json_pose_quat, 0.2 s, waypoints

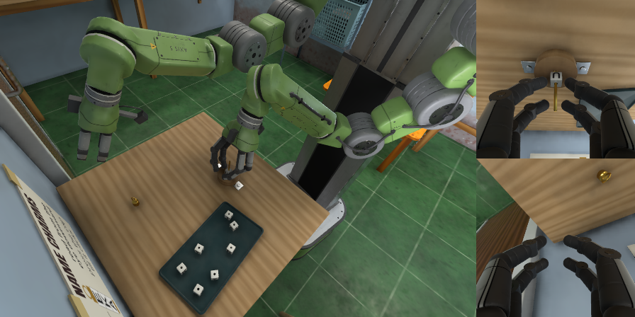R 760 -188 130, 40 -14 -91, 34 94 0, 22, tips 18 -19 147, 18 19 147, -18 19 147, -18 -19 147. L 496 -24 46, 41 6 -91, -15 99 0, 23, tips 18 19 146, 18 -19 146, -18 -17 145, -18 17 145. Base. Camera 735 281 571, -43 -47 -77, -81 58 9
{"right": {"position": [0.760, -0.188, 0.130], "rotation": [0.213, 0.167, 0.962, -0.035], "gripper": 0.022, "thumb": [0.018, -0.019, 0.147], "index": [0.018, 0.019, 0.147], "middle": [-0.018, 0.019, 0.147], "ring": [-0.018, -0.019, 0.147]}, "left": {"position": [0.496, -0.024, 0.046], "rotation": [0.214, -0.072, 0.974, 0.017], "gripper": 0.023, "thumb": [0.018, 0.019, 0.146], "index": [0.018, -0.019, 0.146], "middle": [-0.018, -0.017, 0.145], "ring": [-0.018, 0.017, 0.145]}, "base": [0.000, 0.000, 0.000]}

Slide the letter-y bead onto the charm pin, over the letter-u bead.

{"right": {"gripper": 0.023, "ring": [-0.018, -0.018, 0.147]}, "left": {"position": [0.497, -0.024, 0.073], "rotation": [0.213, -0.068, 0.975, 0.016], "index": [0.018, -0.020, 0.146], "middle": [-0.018, -0.019, 0.146], "ring": [-0.018, 0.019, 0.147]}}
